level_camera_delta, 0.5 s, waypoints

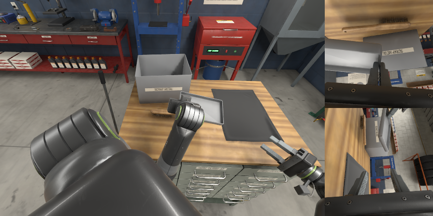R 417 502 283, -58 0 82, 0 -100 0, 52. L 74 425 434, -2 55 84, -98 -18 10, 3. Camera 1619, 0 73 69, 100 0 0

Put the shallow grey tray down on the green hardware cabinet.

L522618471468515486498
